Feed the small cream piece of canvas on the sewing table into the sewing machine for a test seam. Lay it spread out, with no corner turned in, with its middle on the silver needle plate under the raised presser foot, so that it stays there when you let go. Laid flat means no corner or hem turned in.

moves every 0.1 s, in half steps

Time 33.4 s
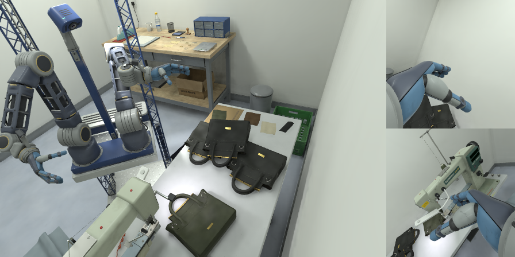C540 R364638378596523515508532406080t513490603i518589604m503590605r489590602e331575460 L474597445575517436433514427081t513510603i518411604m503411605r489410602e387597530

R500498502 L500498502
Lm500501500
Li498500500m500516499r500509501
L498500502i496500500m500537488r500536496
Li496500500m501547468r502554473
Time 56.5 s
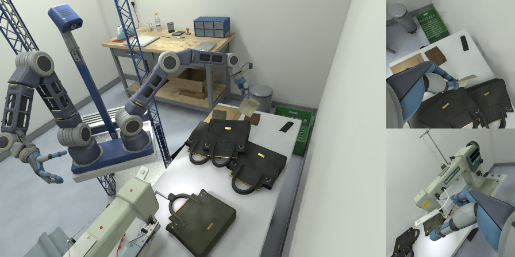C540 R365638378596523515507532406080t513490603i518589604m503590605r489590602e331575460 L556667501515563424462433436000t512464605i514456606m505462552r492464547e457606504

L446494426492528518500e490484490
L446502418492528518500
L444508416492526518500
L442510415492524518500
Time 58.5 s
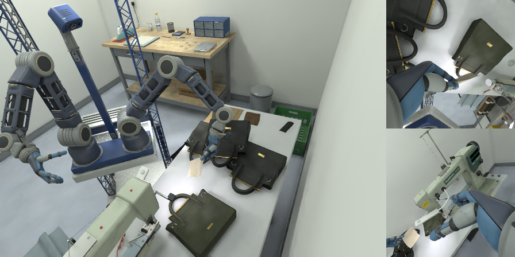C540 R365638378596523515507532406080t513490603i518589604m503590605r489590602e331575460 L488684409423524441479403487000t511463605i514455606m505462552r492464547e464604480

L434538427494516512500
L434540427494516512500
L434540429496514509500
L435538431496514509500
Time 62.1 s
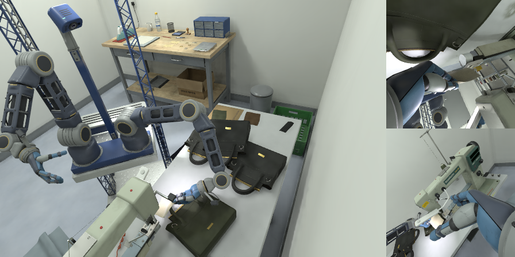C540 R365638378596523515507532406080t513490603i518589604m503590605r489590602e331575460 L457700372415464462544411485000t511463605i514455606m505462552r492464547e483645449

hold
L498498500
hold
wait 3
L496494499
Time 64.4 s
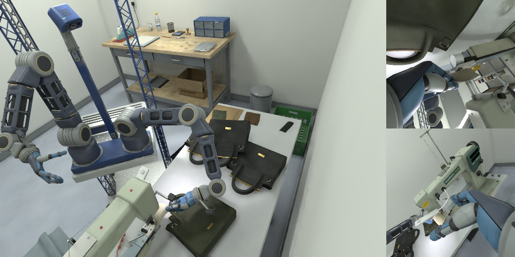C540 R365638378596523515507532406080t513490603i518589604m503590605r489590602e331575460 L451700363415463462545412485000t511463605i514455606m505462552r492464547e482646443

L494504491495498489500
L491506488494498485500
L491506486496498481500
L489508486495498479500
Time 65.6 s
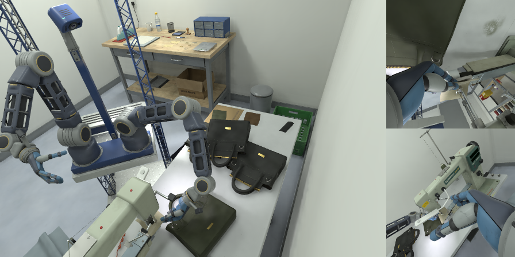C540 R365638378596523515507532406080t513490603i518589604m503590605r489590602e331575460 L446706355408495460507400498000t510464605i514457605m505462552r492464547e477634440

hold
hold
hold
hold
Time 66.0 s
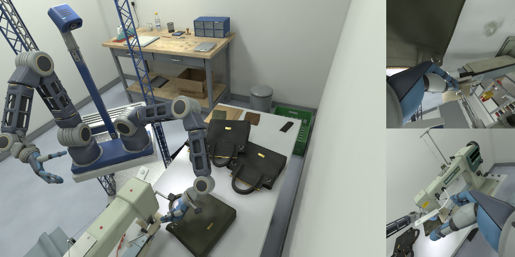C540 R365638378596523515507532406080t513490603i518589604m503590605r489590602e331575460 L446706355408495460506400498000t509465605i515459605m505462552r492464547e477633440

hold
hold
hold
hold
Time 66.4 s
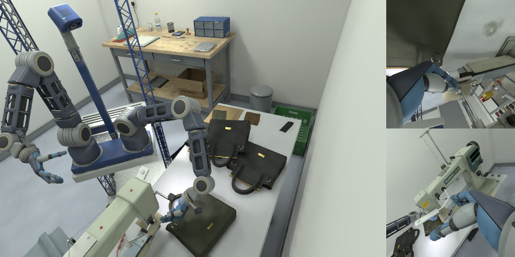C540 R365638378596523515507532406080t513490603i518589604m503590605r489590602e331575460 L446706355408495460506400498000t508465605i515460605m505462552r492464547e477633440

hold
hold
hold
Lt506485496
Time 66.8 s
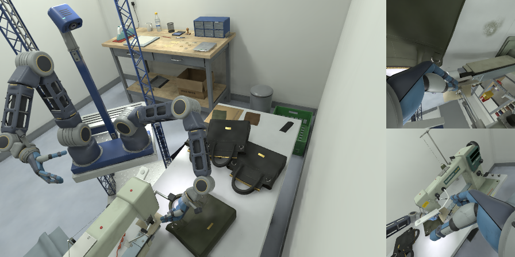C540 R365638378596523515507532406080t513490603i518589604m503590605r489590602e331575460 L446706355408495460506400498000t508465605i515460604m505462552r492464547e477633440

hold
hold
L498500500t506484495i502511495
L498500498
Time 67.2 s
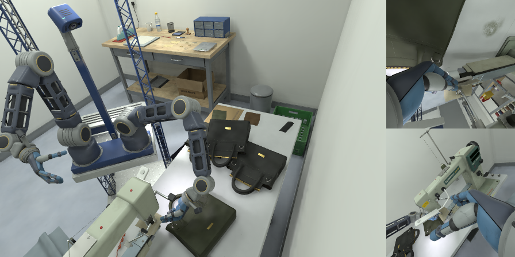C540 R365638378596523515507532406080t513490603i518589604m503590605r489590602e331575460 L446706355408495460506400498000t508465605i515460605m505462552r492464547e477633440

L498500498t506489497i501506497m500500501r500500501
Lt505503500i499494501m500503504r500501504
Lt505512500i498484501m500501508r500502506
Lt506515500i498481501m500501508r500501505
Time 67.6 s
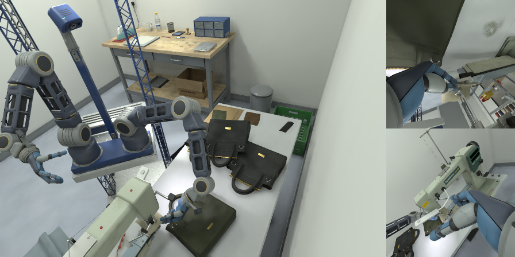C540 R365638378596523515507532406080t513490603i518589604m503590605r489590602e331575460 L446706355408495460506400498000t509467605i514455605m505464556r492465551e477634440

Lt505516499i499483500r500501504
Lt501509499i500493500r500501503
Lt500503500m500500501
Lt499500500m500500501r500500501
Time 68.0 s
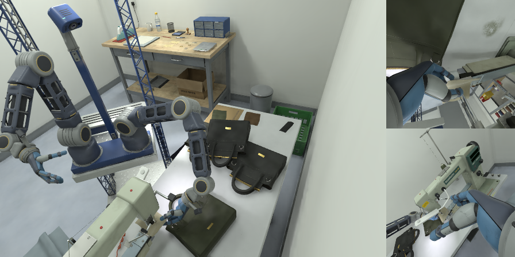C540 R365638378596523515507532406080t513490603i518589604m503590605r489590602e331575460 L446706355408495460506400498017t513481604i513440605m505464561r492467555e477634440

hold
hold
hold
L507498503
L517498502e505510505
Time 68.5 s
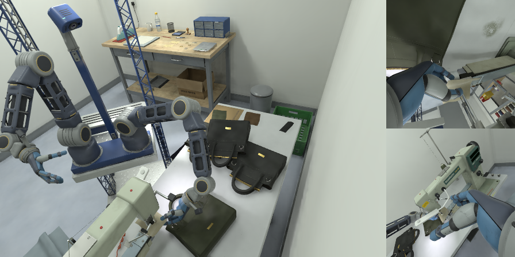C540 R365638378596523515507532406080t513490603i518589604m503590605r489590602e331575460 L446706355408495460506400498016t513480605i513440605m505464562r492466555e477634440

L527498502
L536496504t500506500i500495500
L544488513502500498500t500518500i500483500
L550478519503500493500t500521500i500480500
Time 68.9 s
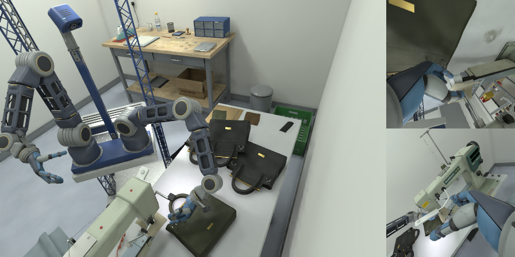C540 R365638378596523515507532406080t513490603i518589604m503590605r489590602e331575460 L456705356408497460505400497031t513490605i513430606m505464562r492466555e478635441

L554466529506500488500
L554458537507500486500
L551452544507500486500
L546454547507500486500
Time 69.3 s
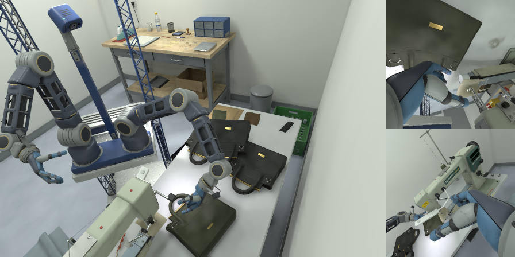C540 R365638378596523515507532406080t513490603i518589604m503590605r489590602e331575460 L467697364409508460495400492048t513502605i513420606m505464562r492466555e475627445

L537460547506500488500e491464531
L528466543504500491500
L522474532503500495500
L513482522503502497500
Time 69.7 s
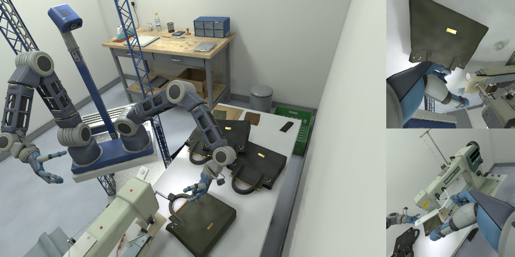C540 R365638378596523515507532406080t513490603i518589604m503590605r489590602e331575460 L473691372409514460489401489048t513502605i513420606m505464562r492466555e473620451

L507490513502502498500
hold
hold
hold
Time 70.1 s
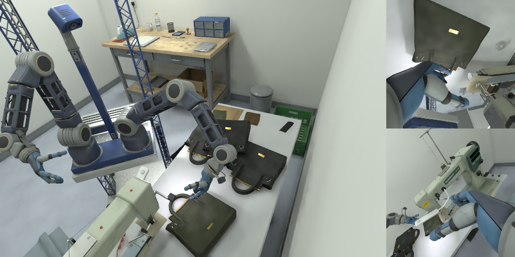C540 R365638378596523515507532406080t513490603i518589604m503590605r489590602e331575460 L474690373409515461488401488048t513502605i513420606m505464562r492466555e473619451

hold
hold
L498498500
hold
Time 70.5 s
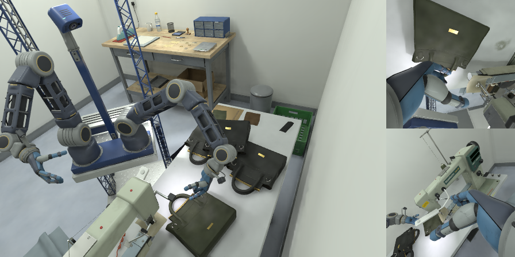C540 R365638378596523515507532406080t513490603i518589604m503590605r489590602e331575460 L474690373409515461488401488048t513502605i513420606m505464562r492466555e473619451

L498498500
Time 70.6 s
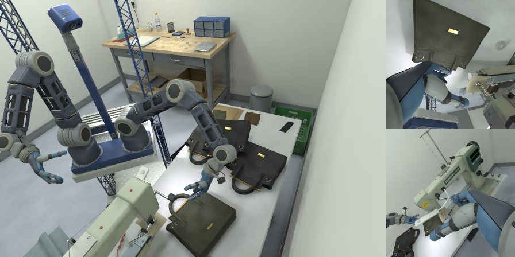C540 R365638378596523515507532406080t513490603i518589604m503590605r489590602e331575460 L474690373409515461488401488048t513502605i513420606m505464562r492466555e473619451

hold
hold
hold
hold
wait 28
done
